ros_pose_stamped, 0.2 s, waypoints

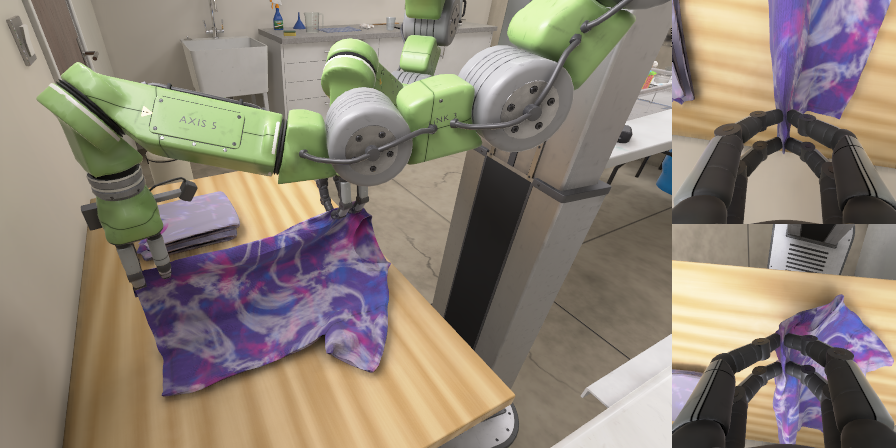R 284 -38 141, 2 -6 -100, -24 97 -6, 0, tips 19 -9 144, 18 7 144, -18 7 144, -18 -9 144. L 619 44 140, 2 -7 -100, -23 97 -7, 1, tips 18 9 145, 18 -8 144, -18 -8 144, -18 8 144. Base. Camera 493 528 518, -27 -78 -57, -95 32 1
right_pose: {position: {x: 0.2845, y: -0.0377, z: 0.1411}, orientation: {x: -0.120, y: 0.992, z: -0.032, w: 0.006}}
right_gripper: {position: 0.0000}
right_thumb: {thumb_x: 0.0186, thumb_y: -0.0087, thumb_z: 0.1440}
right_index: {index_x: 0.0184, index_y: 0.0068, index_z: 0.1436}
right_middle: {middle_x: -0.0184, middle_y: 0.0075, middle_z: 0.1439}
right_ring: {ring_x: -0.0184, ring_y: -0.0088, ring_z: 0.1438}
left_pose: {position: {x: 0.6189, y: 0.0436, z: 0.1405}, orientation: {x: -0.115, y: 0.993, z: -0.034, w: 0.006}}
left_gripper: {position: 0.0008}
left_thumb: {thumb_x: 0.0183, thumb_y: 0.0091, thumb_z: 0.1447}
left_index: {index_x: 0.0184, index_y: -0.0077, index_z: 0.1445}
left_middle: {middle_x: -0.0184, middle_y: -0.0079, middle_z: 0.1444}
left_ring: {ring_x: -0.0184, ring_y: 0.0084, ring_z: 0.1443}
base: {forward: 0.0000, left: 0.0000, turn_left: 0.000}

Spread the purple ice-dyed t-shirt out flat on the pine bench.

right_pose: {position: {x: 0.3231, y: -0.0671, z: 0.1917}, orientation: {x: -0.239, y: 0.966, z: -0.095, w: 0.025}}
right_thumb: {thumb_x: 0.0185, thumb_y: 0.0118, thumb_z: 0.1324}
right_index: {index_x: 0.0184, index_y: -0.0242, index_z: 0.1235}
right_middle: {middle_x: -0.0184, middle_y: -0.0243, middle_z: 0.1237}
right_ring: {ring_x: -0.0184, ring_y: 0.0234, ring_z: 0.1235}
left_pose: {position: {x: 0.6283, y: 0.0947, z: 0.1919}, orientation: {x: -0.238, y: 0.967, z: -0.092, w: 0.024}}
left_gripper: {position: 0.0000}
left_thumb: {thumb_x: 0.0185, thumb_y: -0.0139, thumb_z: 0.1318}
left_index: {index_x: 0.0184, index_y: 0.0252, index_z: 0.1233}
left_middle: {middle_x: -0.0184, middle_y: 0.0251, middle_z: 0.1224}
left_ring: {ring_x: -0.0184, ring_y: -0.0244, ring_z: 0.1235}
base: {forward: -0.0001, left: -0.0006, turn_left: 0.000}
